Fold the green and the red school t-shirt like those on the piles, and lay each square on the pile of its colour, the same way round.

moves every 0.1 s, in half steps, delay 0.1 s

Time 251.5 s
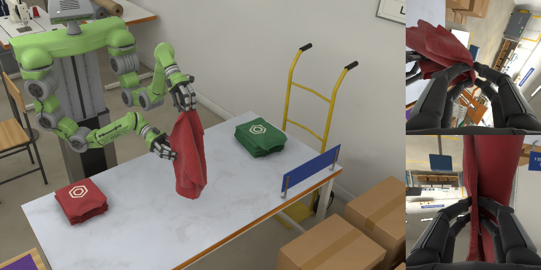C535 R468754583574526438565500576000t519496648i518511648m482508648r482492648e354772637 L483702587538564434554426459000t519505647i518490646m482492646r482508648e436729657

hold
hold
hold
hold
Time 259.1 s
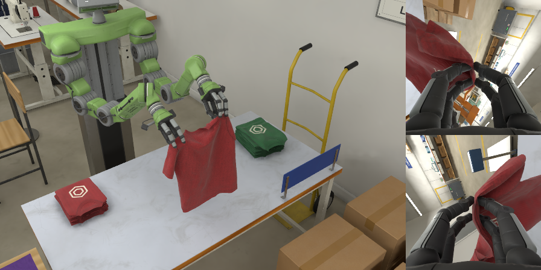C535 R474724562552550430485585550000t520496648i518511648m482507648r482493648e392739643 L517713591541551424547417470000t519505647i518490646m482492646r482508648e460736683

R508478491485494521500 L513516501497502498500
R510478492485494521500t498534476 L513516501497500498500
R509478494485494521500 L513518501497500498500
R506480494489494517500 L511514502497500498500
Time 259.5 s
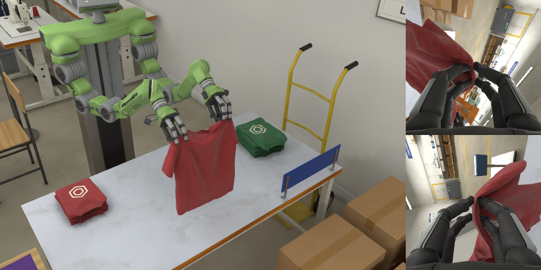C535 R476720559547550427470587539000t520496648i518511648m482507648r482493648e395733642 L520717591541548423546416472000t519505647i518490646m482492646r482508648e461739685

R502486497493496512500 L506510501
R498492499496498507500
R497496501 L497500501
hold
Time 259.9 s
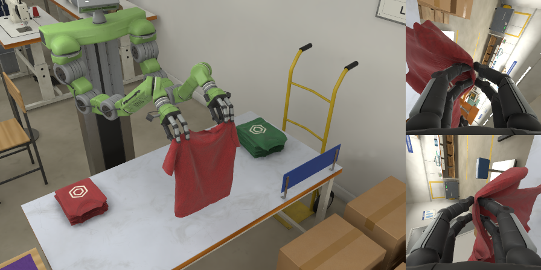C535 R477718559546550426464586536000t520496648i518511648m482507648r482493648e396731642 L521718591541548422546415472000t519505647i518490646m482492646r482508648e461740685

L497498501
hold
hold
R498498503
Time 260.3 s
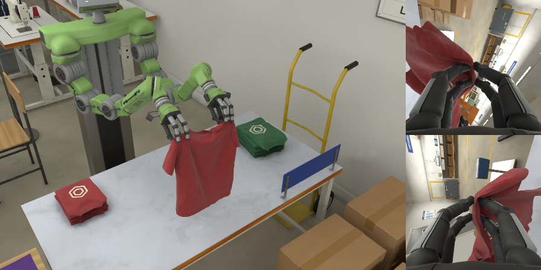C535 R477718559546550426464586536000t520496648i518511648m482507648r482493648e396731642 L521718590541548422546415472000t519505647i518490646m482492646r482508648e461740685

hold
hold
hold
hold
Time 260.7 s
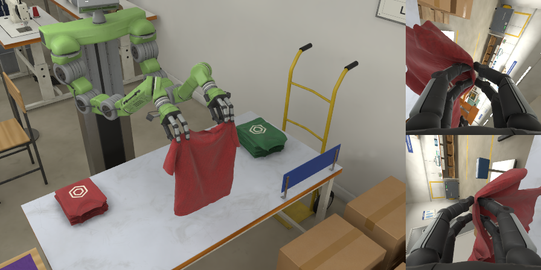C535 R477718559546550426464586536000t520496648i518511648m482507648r482493648e396731642 L521718590541548422546415472000t519505647i518490646m482492646r482508648e461740685

L499498502
hold
hold
hold
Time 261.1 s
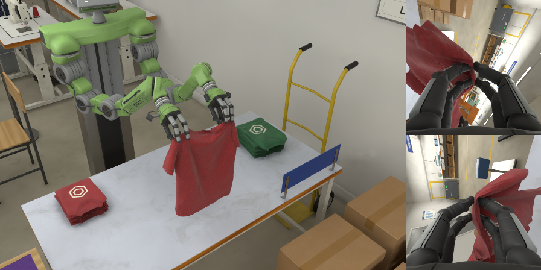C535 R477718559546550426464586536000t520496648i518511648m482507648r482493648e396731642 L522718590541548422546415472000t519505647i518490646m482492646r482508648e462740685

L496498502
hold
hold
hold
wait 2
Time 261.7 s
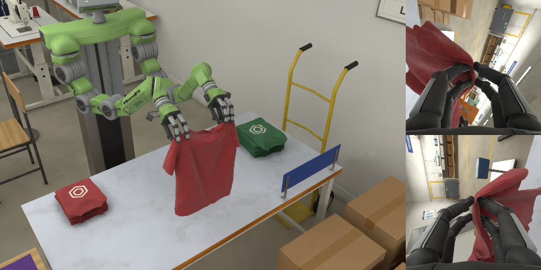C535 R477718559546550426464586536000t520496648i518511648m482507648r482493648e396731642 L522718590541548422546415472000t519505647i518490646m482492646r482508648e461740685

hold
hold
R496516502 L496514502
R493536503501500503500 L494534506502500501500
R488556511504500505500 L489554514505502503500
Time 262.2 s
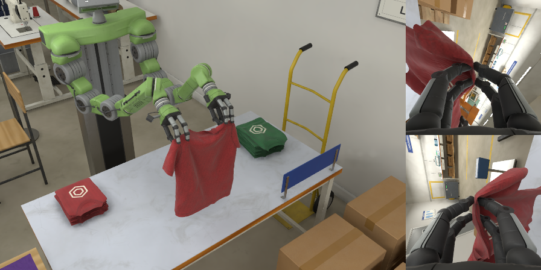C535 R477722559546550427463586536000t520496648i518511648m482507648r482493648e396733643 L521722591541548422546416472000t519505647i518490646m482492646r482508648e461742686

R482562522505502503500 L482562524507504504500
R471560539505502503500 L470560540504504505500
R460548553505502503500 L462550554505504503500
R456544560507502504500 L457542561505504503500
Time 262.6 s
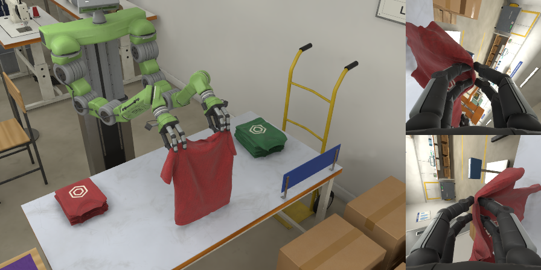C535 R473733564544554428461584539000t520496648i518511648m482507648r482493648e392740646 L517733597537552423548418468000t519505647i518490646m482492646r482508648e458749691

R456542560507502504500 L456542560507504504500
R457544558508502505500 L458544556507506504500
R459546557510502506500 L459546554508506505500
R459548557509504508500 L459546557508506505500
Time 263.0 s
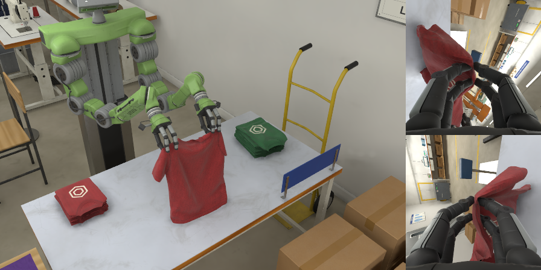C535 R462744579541560431459580545000t520496648i518511648m482507648r482493648e383751655 L507744611533557425548421462000t519505647i518490646m482492646r482508648e451760702

R459546557507504507500 L459544557508506505500
R458546559508502505500 L459546557508506505500
R458546556510502506500 L458546556510506504500
R459550554510504506500 L459548554510506504500
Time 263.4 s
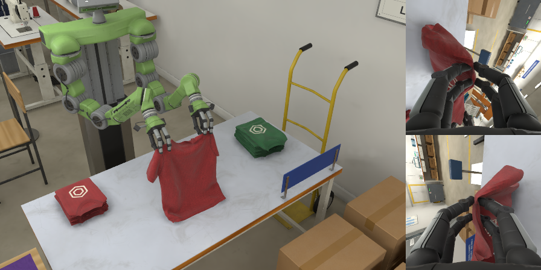C535 R454754590537565434457575550000t520496648i518511648m482507648r482493648e375757663 L499754623528562427549425455000t519505647i518490646m482492646r482508648e444767712

R462552554508504505500 L460552553511506505500
R463554552508502505500 L463556552511506505500
R463556552508502505500 L464554550510508504500
R462556549508504505500 L464556550510508504500
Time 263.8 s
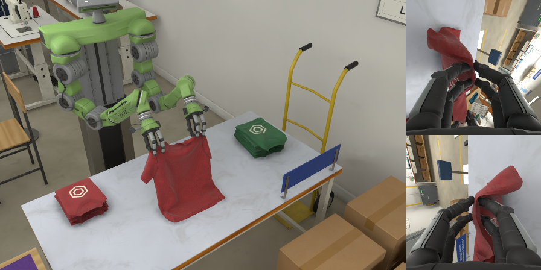C535 R446766602533570437455571555000t520496648i518511648m482507648r482493648e366763669 L491766634523568430549430448000t519505647i518490646m482492646r482508648e437772722

R464556550510504506500e458516526 L464556550510506504500
R464556550510502506500e457514523 L464556550510506504500
R464556550508502505500e455514524 L464556550510506504500
R463558548510504504500e455514524 L462556549510506504500
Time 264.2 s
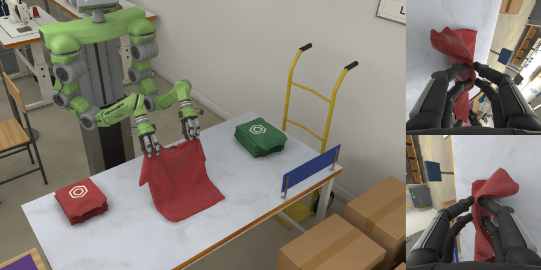C535 R438778612529575441454565560000t520496648i518511648m482507648r482493648e356767675 L483778644518573434548435441000t519505647i518490646m482492646r482508648e428776732

R465556549510504504500 L463556548511506502500
R465558549510502504500 L465556549513506501500
R464558550510502504500 L465556549513506501500
R463556548510502504500 L465558549511506502500
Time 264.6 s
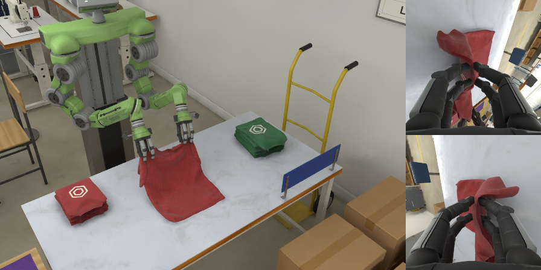C535 R431791623526580445454560565000t520496648i518511648m482507648r482493648e346770679 L476791655514578439546440434000t519505647i518490646m482492647r482508648e419777742

R466554547508502505500 L465556549511506502500
R471544539507502504500e480502506 L470544540509506501500e469508530
R479532529506502501500 L479532529506504501500
R488518516 L489518514504502500500
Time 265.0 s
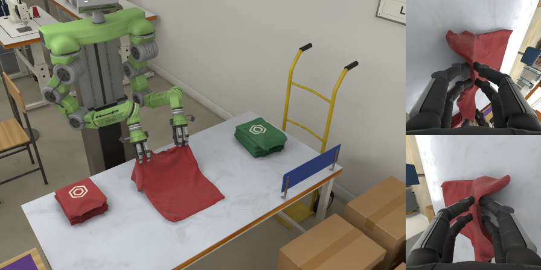C535 R425801631523583449454556569000t520496648i518511648m482507648r482493648e339771682 L470800663511582444544445429000t519505647i518490646m482492647r482508648e412779749

R496506507502500501500
hold
hold
hold
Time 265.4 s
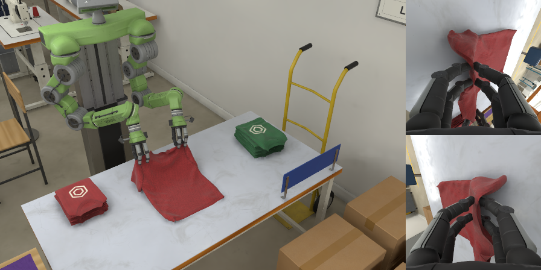C535 R424802632523583450453555569000t520496648i518511648m482507648r482493648e338771682 L469801664511582444543446428000t519505647i518490646m482492647r482508648e411778749

L499498502
R500500500
hold
hold
R500498500
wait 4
R493504507 L496504507
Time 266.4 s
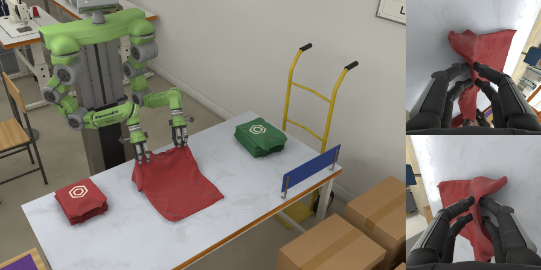C535 R425801631523583450453555569000t520496648i518511648m482507648r482493648e339771682 L469801664511582444543446428000t519505647i518490646m482492647r482508648e411778749

R489510514503500499500 L492510514503500499500
R499498502500500500500 L499498502500500500500
hold
hold
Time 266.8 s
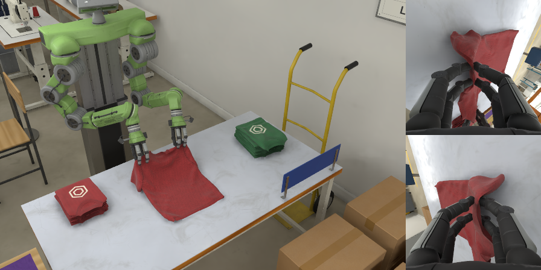C535 R424802632523583450454555569000t520496648i518511648m482507648r482493648e338771682 L469801664511582444543445428000t519505647i518490646m482492647r482508648e411778749

hold
hold
hold
R498500499
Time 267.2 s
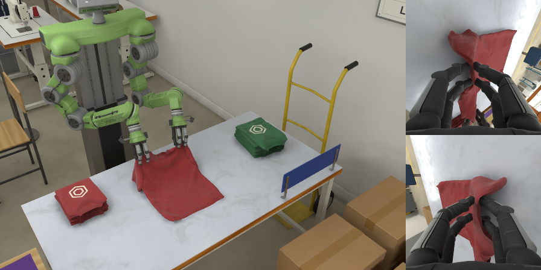C535 R424802632523583450453555570000t520496648i518511648m482507648r482493648e338771682 L469802664511582444543446428000t519505647i518490646m482492647r482508648e411778749

R499500497 L499500497 B499500500
R501500494 L501500494 B497501500
R503498492 L504498490 B495501500
R504498490 L504498490 B493501500
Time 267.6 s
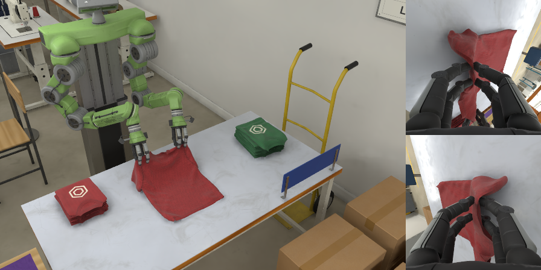C535 R424802631523583450453555570000t520496648i518511648m482507648r482493648e339772683 L469802664511582445543446428000t519505647i518490646m482492647r482508648e412779749

R505498489 L505498489 B491502500
R505498484 L507498485 B490502500
R509498482 L509498482 B489502499
R511500479 L509500478 B488502499
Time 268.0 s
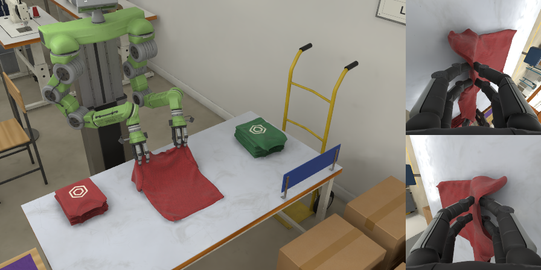C535 R424802632523583450454555570000t520496648i518511648m482507648r482493648e340772686 L469801664511582444543446428000t519505647i518490646m482492647r482508648e413779750

R510500476 L509500475 B487503500
R510498473 L510498476 B486503500
R510498473 L511498474 B485504500
R511498474 L511498474 B484504499
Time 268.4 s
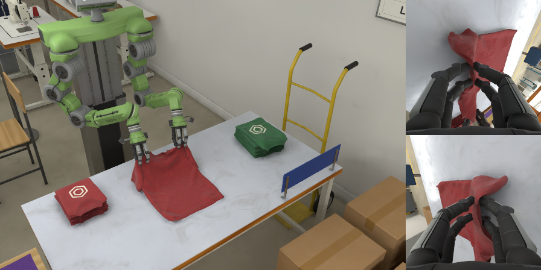C535 R424802631523583450454555570000t520496648i518511648m482507648r482493648e341772690 L469802664511582445543446428000t519505647i518490646m482492647r482508648e415780752

R513498472 L511498474 B483503500
R513498472 L513498472 B483503500
R511498471 L512498470 B484503500
R511498471 L512498470 B484504499
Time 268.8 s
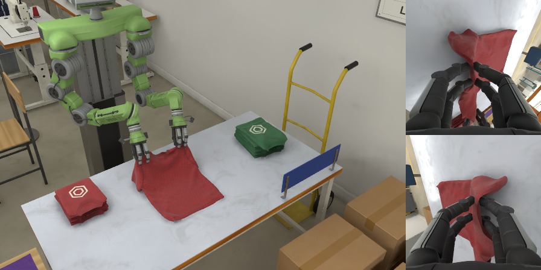C535 R424802632523583450454555570000t520496648i518511648m482507648r482493648e343772694 L469802664511582444543446428000t519505647i518490646m482492647r482508648e416780753

R512500470 L511500471 B484504499
R513498472 L511498474 B485503500
R510498476 L510496476 B486503500
R508498476 L510498476 B486503500
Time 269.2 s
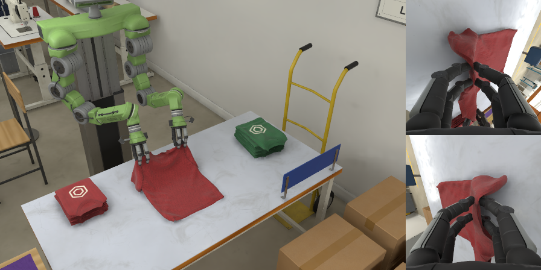C535 R425802632523583450454555570000t520496648i518511648m482507648r482493648e345771697 L469802664511582445543446428000t519505647i518490646m482492647r482508648e418779754

R508498476 L509498478 B487503499
R509498482 L507498481 B488502500
R506498483 L506498483 B490502500
R505498484 L505498484 B491502500
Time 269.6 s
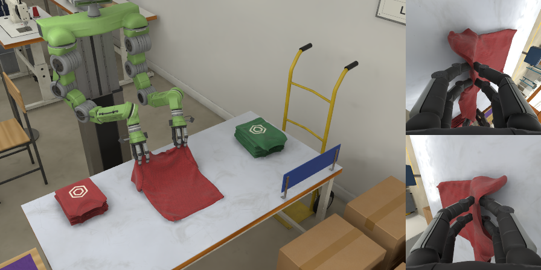C535 R424802632523583450454555570000t520496648i518511648m482507648r482493648e345771700 L469802664511582444543446428000t519505647i518490646m482492647r482508648e418779755

R505500489 L505500489 B493502500
R503500492 L503500492 B495501500
R501498494 L500498496 B497501500
L499498497 B498500500
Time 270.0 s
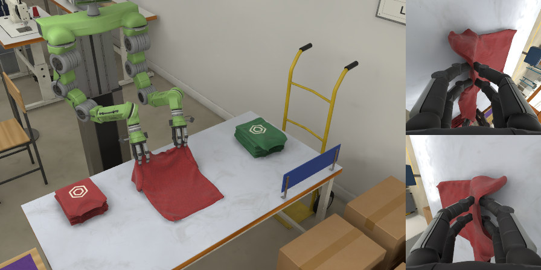C535 R424802632523583450454555570000t520496648i518511648m482507648r482493648e346771701 L469802664511582444543446428000t519505647i518490646m482492647r482508648e419779756

hold
hold
hold
R499498502
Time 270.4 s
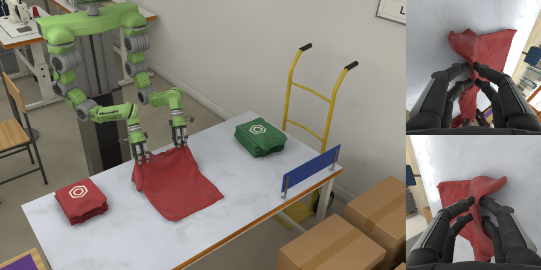C535 R424802632523583450454555570000t520496648i518511648m482507648r482493648e346771701 L469802664511582444543446428000t519505647i518490646m482492647r482508648e418779756

hold
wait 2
R494504506 L494504506501500498500
R490508513502500501500 L490510513504498498500
R485514521504500500500 L485516521504496498500
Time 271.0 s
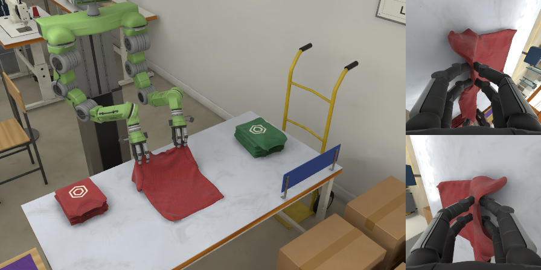C535 R424803632523583450454555570000t520496648i518511648m482507648r482493648e345771702 L468802665512583445543446428000t519505647i518490646m482492647r482508648e417779757

R483518527504500500500 L482518524505496496500
R479524529504502500500 L480524528508496495500
R479522529504502500500 L479524527508498495500
R480524528506500501500 L480524525508500498500
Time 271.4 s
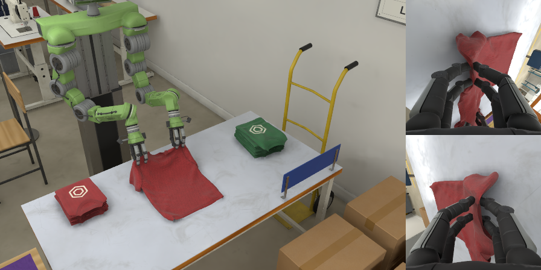C535 R420807638522585452454552572000t520496648i518511648m482507648r482493648e340773705 L465807670515585449544448427000t519505647i518490646m482492647r482508648e413780762

R481524526506500501500 L480524525507500500500
R480526525506502501500 L481524526507502500500
R480524525506502501500 L481524526507502500500
R485518521 L485518521504502500500
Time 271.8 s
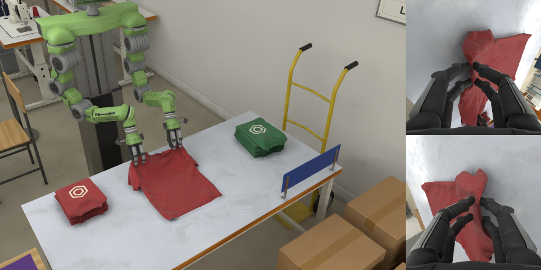C535 R416813643521587456454549574000t520496648i518511648m482507648r482493647e336774707 L461812675516587453543452424000t519505647i518490646m482492647r482508648e410781766

R489514517503500502500 L488514516504502500500
R494508510
L498502503
hold
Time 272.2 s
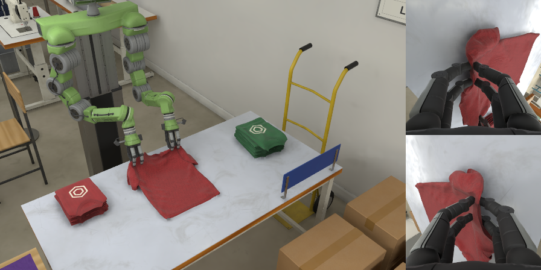C535 R414815646520588457454547575000t520497648i518511648m482507648r482493647e335774708 L459815678515588455542453422000t519505647i518490646m482492647r482508648e409781768

hold
hold
hold
R504498505 L492498497500498500500
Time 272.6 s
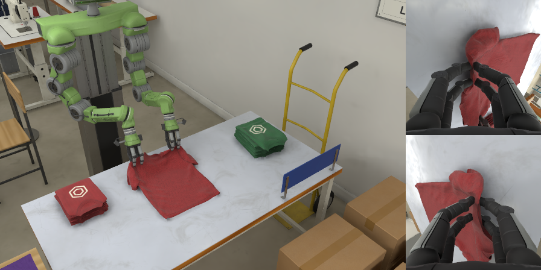C535 R414815646520588457454547575000t520497648i518511648m482507648r482493647e335774708 L459815678515588455542454422000t519505647i518490646m482492647r482508648e409781768

R509496508501498498500 L487496494500496500500
R515496514502496497500 L480496490499494497500
R517496518502494497500 L475498487500492496500
R521498520 L472500487502492497500
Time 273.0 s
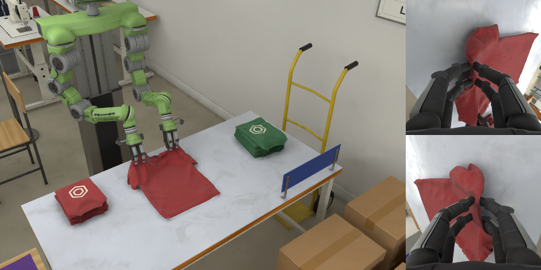C535 R417815649522588459453547575000t520497648i518511648m482507648r482493647e335774708 L456815676518588456544453424000t519505647i518490646m482492647r482508648e409781768

R521500520501496498500 L472500487503494499500
R518504521503498499500 L472504487
R516508520504500500500 L475508491503500502500
R508516517 L479514499504502500500
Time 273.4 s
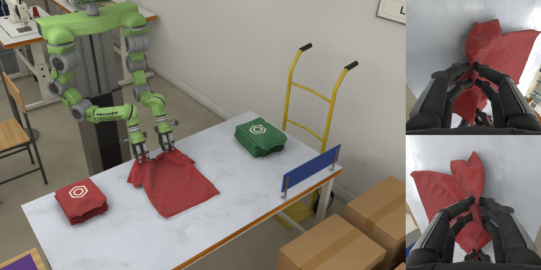C535 R422816653523589461452546575000t520497648i518511648m482507648r482493647e338774707 L450816673520589459547454424000t519505647i518490646m482492647r482508648e409781767

R498522515504500500500 L487520506
R493520512 L492520509503500499500
R493512507 L493512507502500501500
R497506505 L495506504
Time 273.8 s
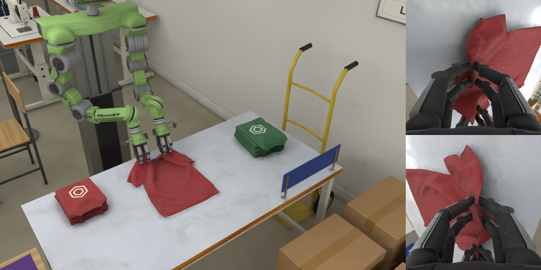C535 R421820655523590462452544576000t520497648i518511648m482507648r482493647e337775708 L448820674520590460546456423000t519505647i518490646m482492647r482508648e409781769

hold
R499500502
hold
hold
R494498499 L494500499501498498500
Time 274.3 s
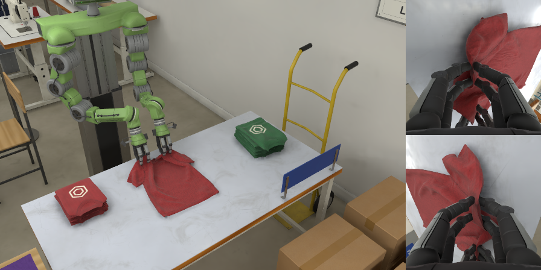C535 R421820655523590462452544576000t520497648i518511648m482507648r482493647e336775708 L448820674519590460546456423000t519505647i518490646m482492647r482508648e408782769

R489500495 L489500495501494498500
R485502490 L485500490501492498500
R480500487499500502500 L481500488502490497500
R478500486 L478500486502490497500
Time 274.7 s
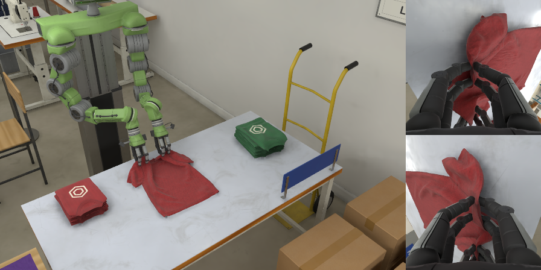C535 R418820653523590462451544576000t520497648i518511648m482507648r482493647e335775708 L446820673523590462549456425000t519505647i518490646m482492647r482508648e409782768

R478502486 L476502485502488497500
R478502486 L478502486503488499500
R479500489 L480502487503490499500
R482500491 L482500491501492498500
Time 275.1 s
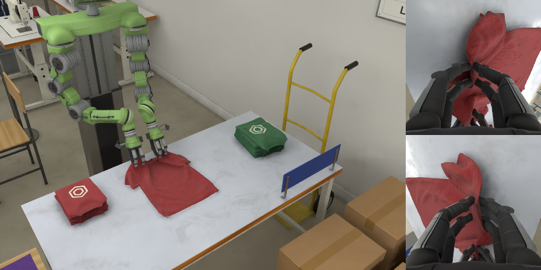C535 R414821650522590462451544576000t520497648i518511648m482507648r482493647e332776709 L442821669527590466555456428000t519505647i518490646m482492647r482508648e409782764

R488500493 L487500494501494498500
R495500497 L492498497
R497500501
hold
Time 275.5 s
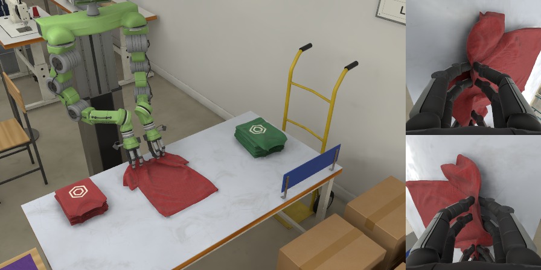C535 R412821649522590462451544576000t520497648i518511648m482507648r482493647e332776709 L440821668529590467556456430000t519505647i518490646m482492647r482508648e409781763

hold
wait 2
R499504502 L499504502
R500510504502500501500 L498512503
R497516508503502502500 L497518505501502503500
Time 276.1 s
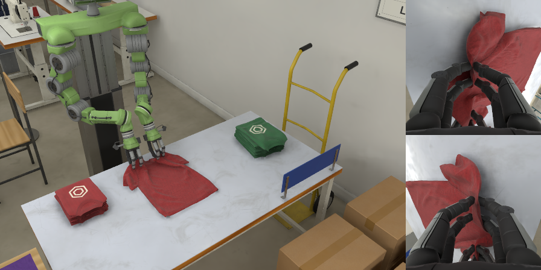C535 R412822649522590462451544576000t520497648i518511648m482507648r482493647e332776709 L440822669529590467556456430000t519505647i518490646m482492647r482508648e409782764

R496520510503504502500 L496520510501504503500
R495520508502506501500 L501520513501506503500
R494516506502506501500 L505518515501506503500
R495512504502504501500 L511512516501504503500
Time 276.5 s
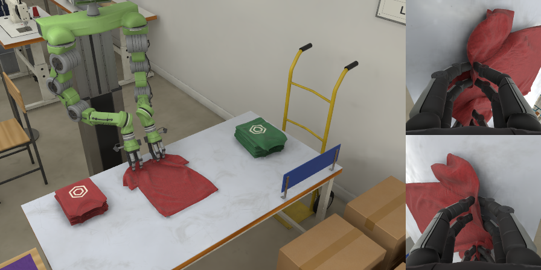C535 R412827651520591463454541578000t520497648i518511648m482508648r482493647e331777710 L440827671526591467554458427000t519505647i518490646m482492647r482508648e409782766

R495508504502504501500 L514508518502504501500
R495504504502504501500 L518504521502506501500
R493502503 L518502521500506500500
L519500519499506502500
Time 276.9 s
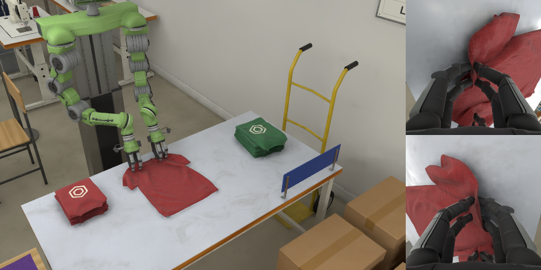C535 R411828651518591464455540580000t520497648i518511648m482508648r482493647e331777710 L443828674524591467552459425000t519505647i518490646m482492647r482508648e409782768

R494500501500502500500 L518500521500508500500
R494500501 L518500521500508500500
R494500501 L518500521500508500500
R494498501 L518498521500506500500
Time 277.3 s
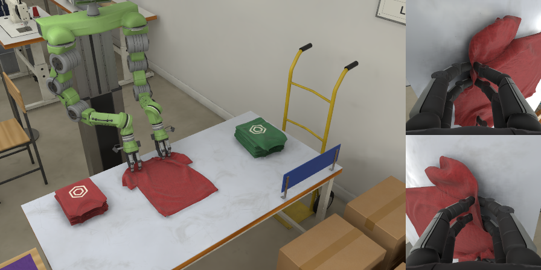C535 R410828651518592464456540580000t520497648i518511648m482508648r482493647e331777710 L448828678521591465548459422000t519505647i518490646m482492647r482508648e407782772

R493498500 L518498521500506500500
R493498500 L519498519500506500500
R494498501500502500500 L517500518500506500500
R494498501 L514500516500504500500
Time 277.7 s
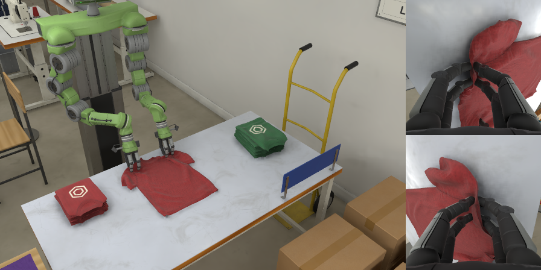C535 R409828651518592464456540581000t520497648i518511648m482508648r482493647e330777710 L452828682519591464544459420000t519505647i518490646m482492647r482508648e406782773

L509500513502504501500
L505498508
hold
hold
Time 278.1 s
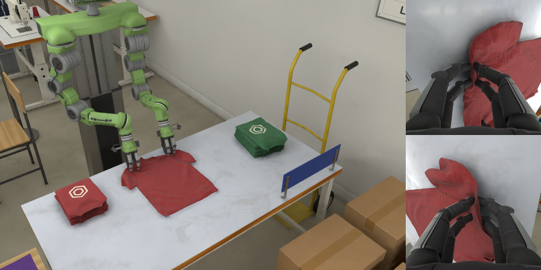C535 R408828651517592464457540581000t520497648i518511648m482508648r482493647e330777710 L453828684518592464543460419000t519505647i518490646m482492647r482508648e406782774

hold
L499500502498500499500
R499500502497500498500 L499500502495498497500
R498498503492502495500 L498498503492498495500
R495498504486502492500 L495496504486496492500
R494498506483502489500 L494498506483494489500
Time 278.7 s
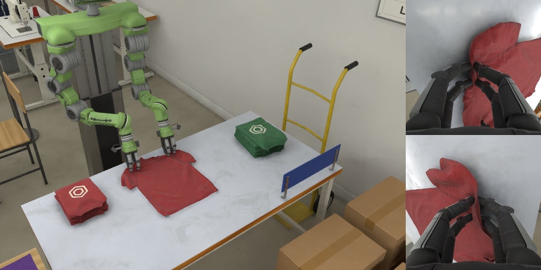C535 R408828651519590460459544579000t520497648i518511648m482508648r482493647e327777712 L453828684521589460543455421000t519505647i518490646m482492647r482508648e404782778

R496498507480504490500 L494498506481494488500
R497498505480504490500 L494498506481494488500
R498500503485502490500 L497498505485496490500
R498500503490502494500 L498500503488498493500
